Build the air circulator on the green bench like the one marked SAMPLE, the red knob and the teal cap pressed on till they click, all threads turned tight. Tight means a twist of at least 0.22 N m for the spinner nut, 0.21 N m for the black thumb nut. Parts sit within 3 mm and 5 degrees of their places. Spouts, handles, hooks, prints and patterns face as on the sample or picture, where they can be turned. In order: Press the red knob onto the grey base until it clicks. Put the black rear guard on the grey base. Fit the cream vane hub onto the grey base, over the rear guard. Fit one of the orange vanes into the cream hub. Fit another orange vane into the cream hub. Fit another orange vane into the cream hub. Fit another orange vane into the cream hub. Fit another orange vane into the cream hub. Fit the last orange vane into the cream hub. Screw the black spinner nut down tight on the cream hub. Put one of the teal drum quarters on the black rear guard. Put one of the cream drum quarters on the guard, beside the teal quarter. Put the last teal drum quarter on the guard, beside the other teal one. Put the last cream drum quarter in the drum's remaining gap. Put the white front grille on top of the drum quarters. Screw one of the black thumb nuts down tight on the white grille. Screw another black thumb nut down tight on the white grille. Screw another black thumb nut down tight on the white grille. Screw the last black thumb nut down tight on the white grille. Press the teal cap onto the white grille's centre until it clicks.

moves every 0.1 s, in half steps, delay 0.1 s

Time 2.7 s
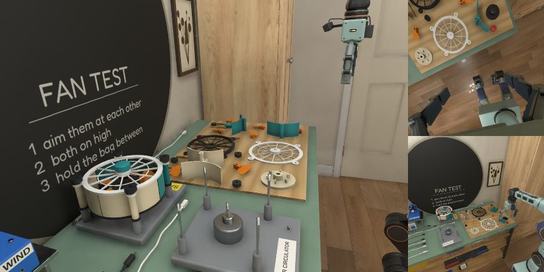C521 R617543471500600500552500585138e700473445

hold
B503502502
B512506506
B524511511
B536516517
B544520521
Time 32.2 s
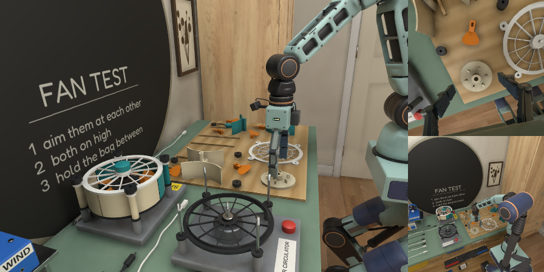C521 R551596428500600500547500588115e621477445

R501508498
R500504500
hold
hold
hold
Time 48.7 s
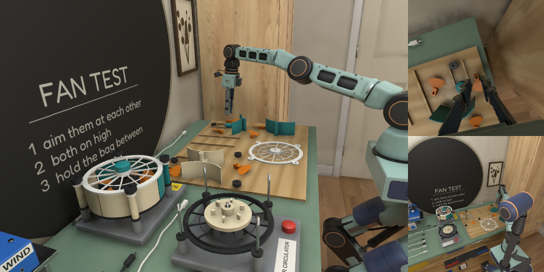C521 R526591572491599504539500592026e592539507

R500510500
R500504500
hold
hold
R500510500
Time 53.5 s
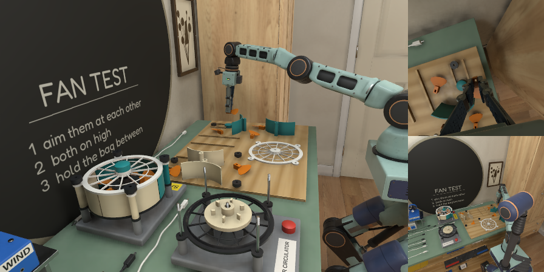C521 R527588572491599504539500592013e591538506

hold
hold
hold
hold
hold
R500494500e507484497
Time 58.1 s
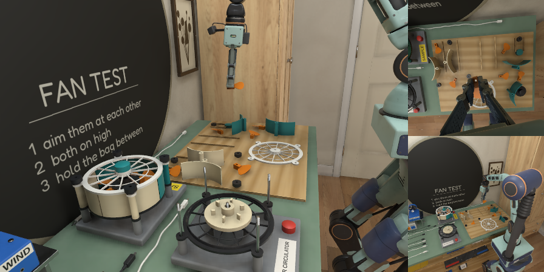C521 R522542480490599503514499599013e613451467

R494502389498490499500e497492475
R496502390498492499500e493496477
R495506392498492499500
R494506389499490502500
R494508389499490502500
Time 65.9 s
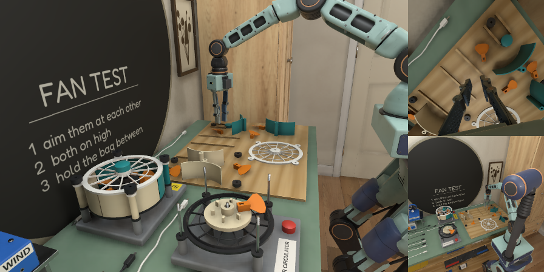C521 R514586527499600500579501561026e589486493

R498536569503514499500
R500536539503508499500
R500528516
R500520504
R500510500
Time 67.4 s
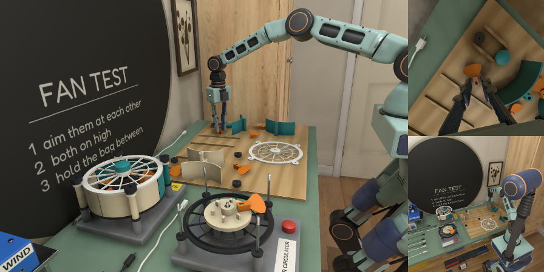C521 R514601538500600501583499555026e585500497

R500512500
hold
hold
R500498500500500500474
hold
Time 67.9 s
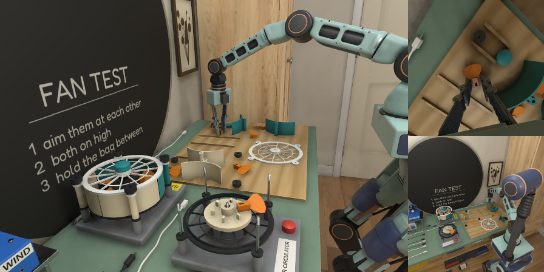C521 R514603538500600501583499555025e584501497

hold
hold
hold
hold
hold
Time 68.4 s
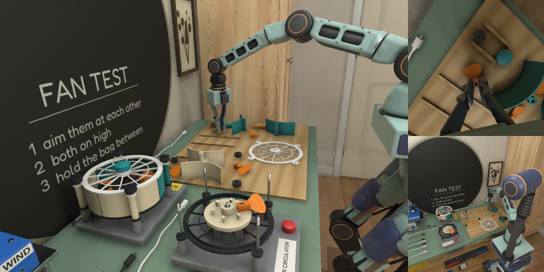C521 R514603538500600501583499555013e584501497

hold
R499488497
R501472491
R500456465
R501452436500498500500
R503452413500496500500
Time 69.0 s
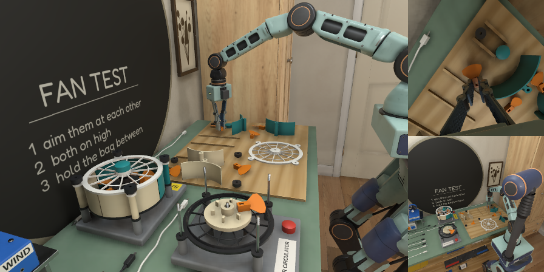C521 R514595530500600501583499556013e586491493

R503458402e517432461
R505464395498498499500e514442462
R504466393498496499500
R504468393
R503472394498498499500
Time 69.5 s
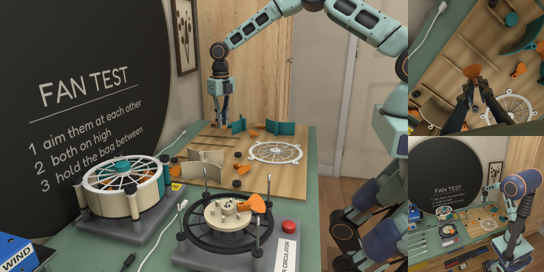C521 R515584499499600501581500558013e590474481

R502474392498496499500
R503474390
R506474394498498499500
R504476393498496499500
R503476390
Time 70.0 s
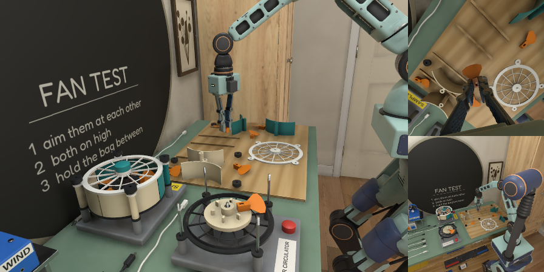C521 R516577472500600501580500561013e592465467

R504478393498498499500e505482461
R504478393498498499500e504486463
R504478393500496500500e501488459
R504480393500496500500
R505478391
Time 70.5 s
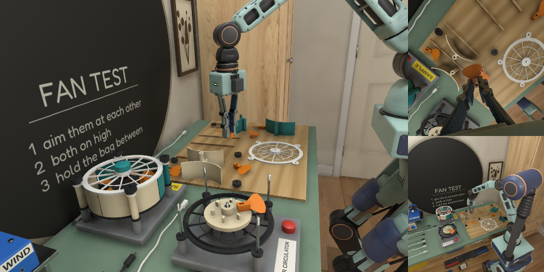C521 R516571442500600501578500563013e593461455

R503480394498498499500
R504482404498496499500
R502488427
R503492453
R502496478
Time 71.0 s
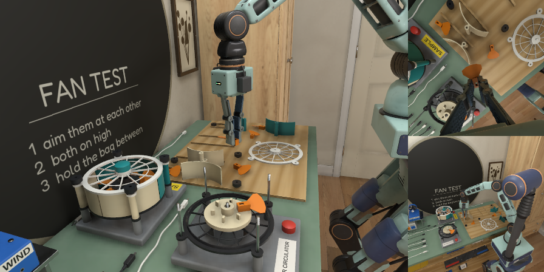C521 R517567418500600500577500564013e592460445

hold
hold
hold
hold
B500503500
B500508500
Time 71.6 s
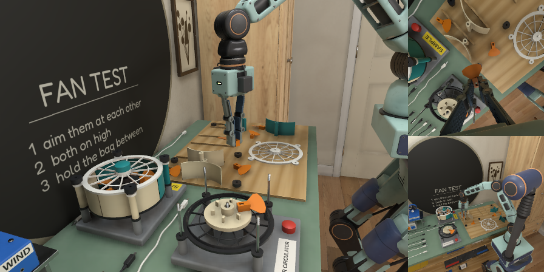C521 R517567418500600500577500564013e591460445

B500514500
B500520500
B500525500
B500529500
B500531500
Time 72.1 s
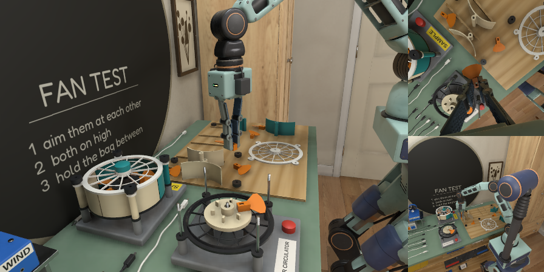C521 R514567409500600500577500564013e588460434

B500534500
B500535500
B500535500
B500534500
B500532500
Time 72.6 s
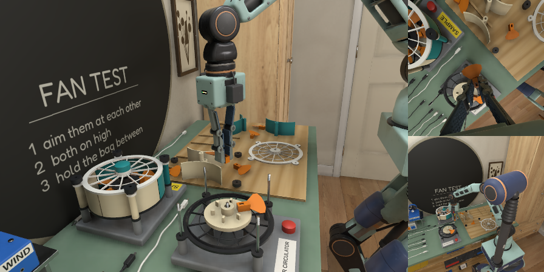C521 R506567389500600500577500564013e581460416

B500529500
B500525500
B500521500
B500516500
B500510500
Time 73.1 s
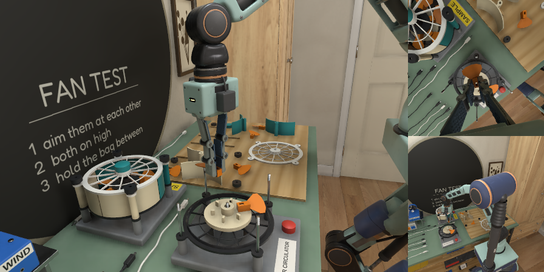C521 R502567377500600500577500564013e576460404

B500504500
hold
hold
hold
hold
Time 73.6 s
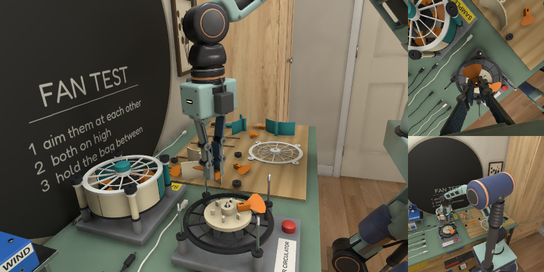C521 R502567376500600500577500564013e576460403

R500516500
R503532499
R503544499
R502548501
R502540501
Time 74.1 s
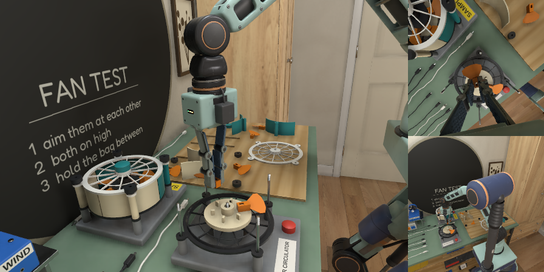C521 R502574376500600500577500564013e573463403

R500524500
R501510498
R501506498
hold
hold
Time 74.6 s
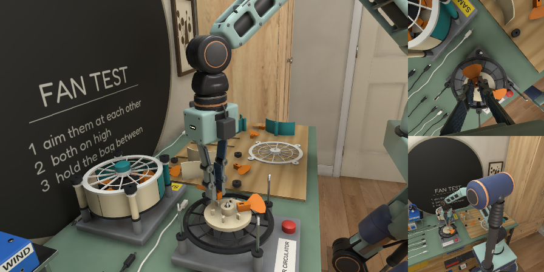C521 R502579376500600500577500564013e572464402

hold
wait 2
R499506502501498503500
R501512503502498504500
R502514501
R500512500
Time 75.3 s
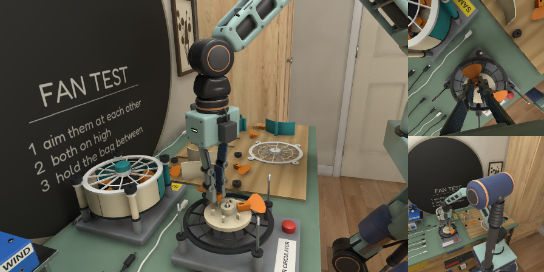C521 R502582376498600501576501565013e572464402

R500510500
R500510500
R500510500
R500508500
R500506500
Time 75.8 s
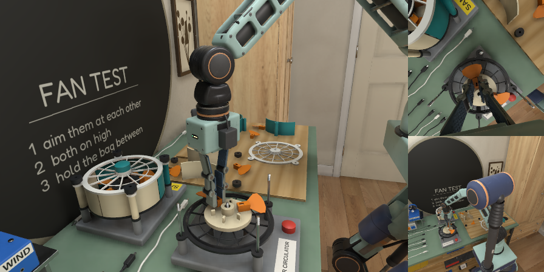C521 R502584376498600501576500565013e570465402

R500506500
hold
R500502500
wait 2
R500500500500500500510
R500500500500500500508
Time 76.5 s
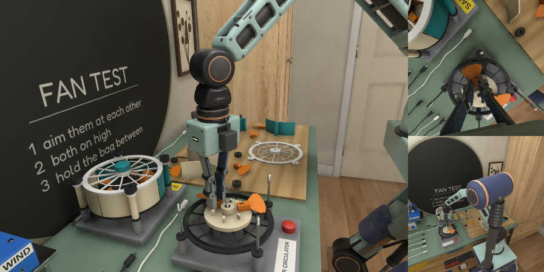C521 R502585376498600501576501565014e570466401

hold
hold
R500492500
R500478500
R498456503500500500504
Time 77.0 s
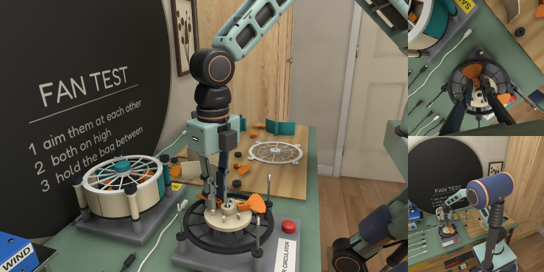C521 R502583376498600501576501565021e571465402

R496432507500498500500
R487424522500494500500
R475432546500486500500
R460448570500480500500
R455466583500476500500
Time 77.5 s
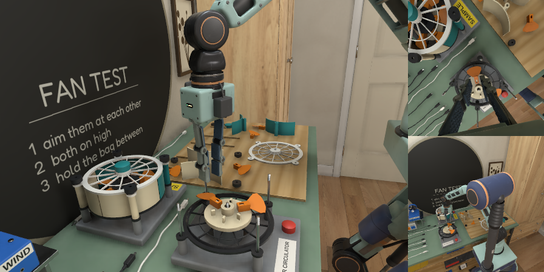C521 R497565385498600501569501572025e576461406

R450482591502474501500e479524546
R449494593502474501500
R449504593502474501500
R450512591502474501500
R451518589502474501500
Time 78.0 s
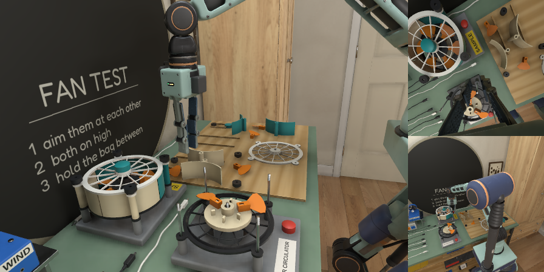C521 R483564411497600501549500587025e569470418

R450524591502474501500
R452532588501476503500
R453538586501476503500
R455544583503476502500
R457554579503478502500
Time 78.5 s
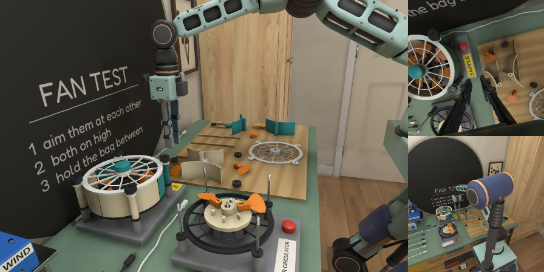C521 R470573435497600501527500596025e558489427

R460564570501480503500
R468574560502484501500
R478572540503488502500
R486558520
R493540508
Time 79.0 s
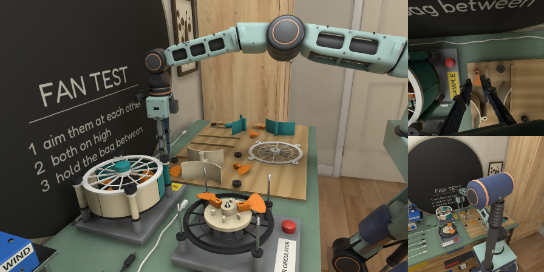C521 R463590448496600501514500599025e551511430

R497526501
R498514499
R500508500
hold
hold
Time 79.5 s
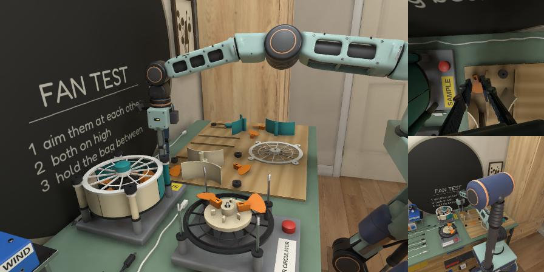C521 R463595449495600502514499599025e551513430

hold
hold
R498516499500498500500
R499530497
R501532498
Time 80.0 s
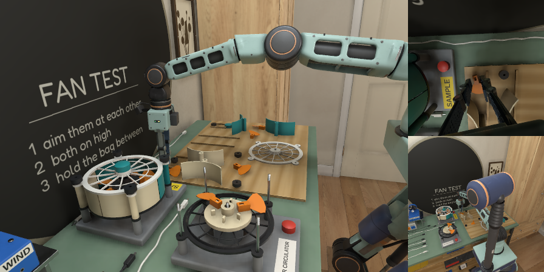C521 R463599449496600501513499599025e550515430

R500524500
R500518500
R500512500
hold
R500500500
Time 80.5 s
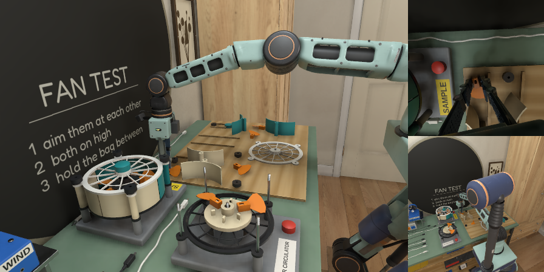C521 R463603449495600502513499599025e550516430

R498500499500500500475
hold
R500500500
hold
hold
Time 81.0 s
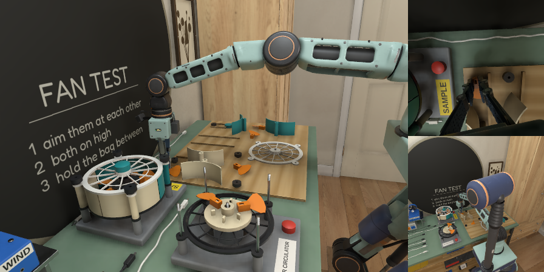C521 R463603449495600502513499599013e550517430

hold
hold
hold
R500484500
R500466500
R503438495
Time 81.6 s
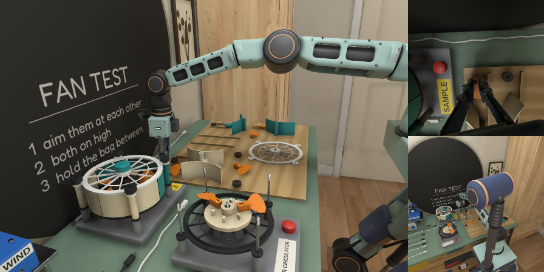C521 R462599449495600502513499599013e550514430

R508418486498502499500
R520408467498508499500e524420503
R532416447498514499500
R540428433501516498500
R545442422501518498500
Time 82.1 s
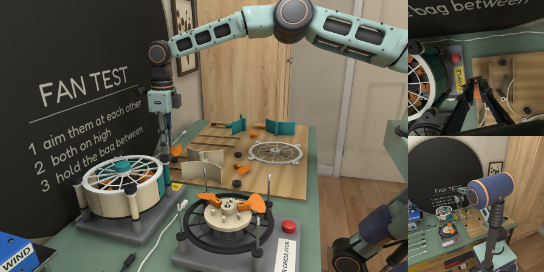C521 R469577438495600502522499598013e558491429

R550454413498520499500
R553464413497522498500
R555470409498522499500
R553476408498522499500
R555482409499522497500
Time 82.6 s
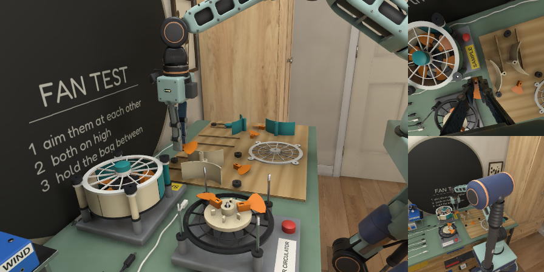C521 R483567414495600503541500591013e569470419

R556488407499524497500
R555494409498522499500e531464465
R554496406498522499500e528468465
R556500407498524499500e525472462
R557504406500524500500
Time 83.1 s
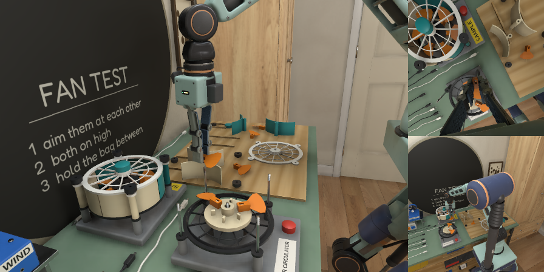C521 R500566385496600503563500578013e577460408

R557512406500522500500
R554516411498522499500
R549526419498520499500
R541536431498516499500
R527542455500510500500
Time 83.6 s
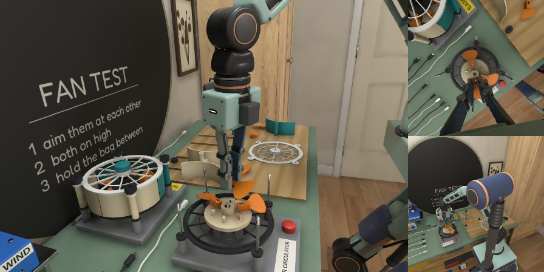C521 R512572365497600504575500566013e581457396

R510540483500504500500
R502532497498502499500
R500520500
R500512500
R500506500
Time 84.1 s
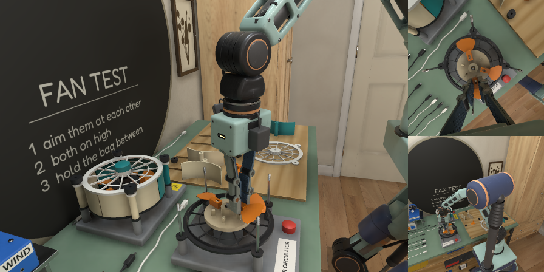C521 R513579362497600503577500564013e578459394

hold
R500500500
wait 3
R499506502
R501512503502500501500
R502514501
R500512500
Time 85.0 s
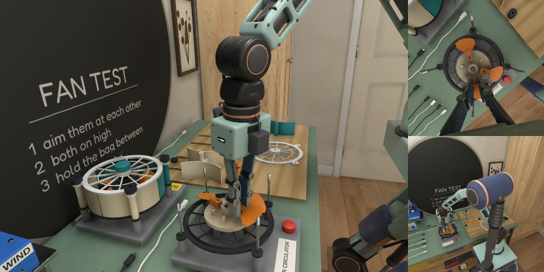C521 R514582363497600504577500564013e577460394

R500510500
R500510500
R500510500
R500508500
R500508500
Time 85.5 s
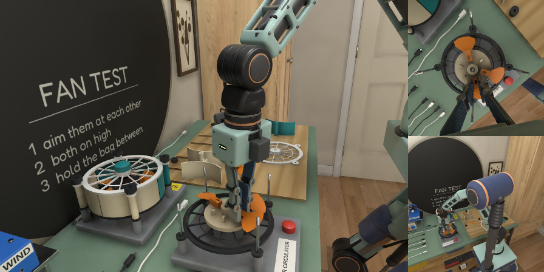C521 R513584363496600504577500564013e576461393

R500508500
hold
hold
hold
R500500500500500500510
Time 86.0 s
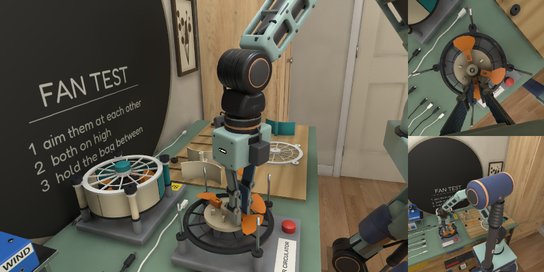C521 R513585363496600504577500564013e575461393

R500500500500500500508
hold
hold
hold
R500488500
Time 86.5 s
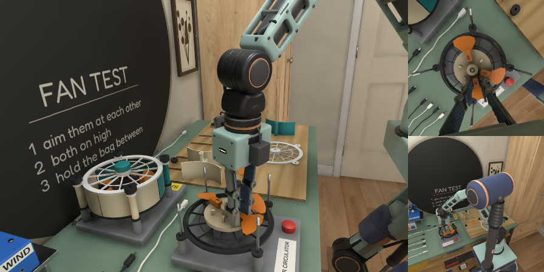C521 R514585363497600504577500564021e575461393

R500472500500500500505
R501458503
R503454507e520482514
R507458527
R514466558500498500500
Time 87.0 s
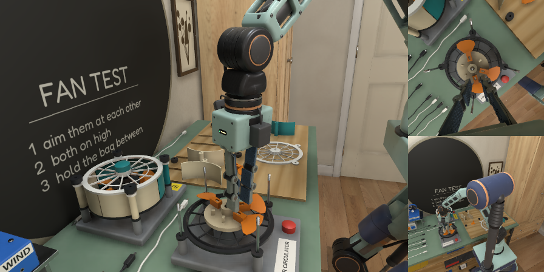C521 R515574367496600504576500565026e581456396

R522474583
R525478599499496497500
R526484604
R526490604501498498500
R529492604501498498500
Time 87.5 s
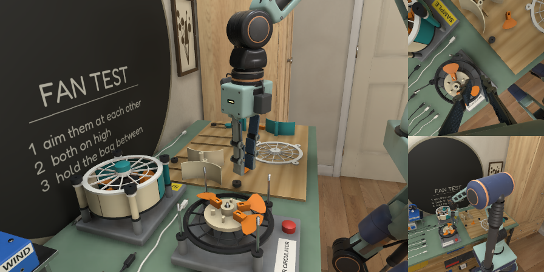C521 R521570391497600503575500566026e592449406

R528494605501496498500
R526496604500496500500
R528496605
R528498605501498498500
R528500605501496498500
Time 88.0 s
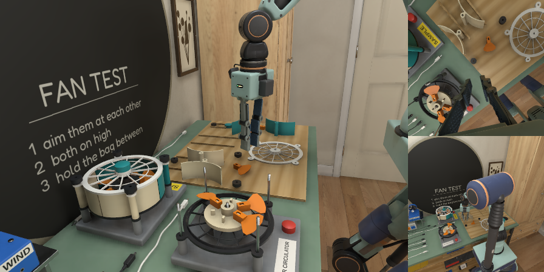C521 R529568420497600503573500569026e601446414

R528502605499496497500
R528500605
R527502607501498498500e512506538
R528504605
R527504603501496498500
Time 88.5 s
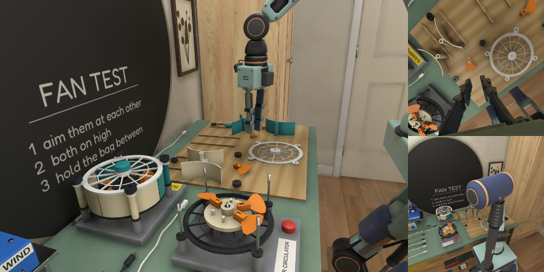C521 R537569449498600502571500570026e604448423

R527504603
R528506605500498500500
R528508605500498500500
R527510603501496498500
R528510605
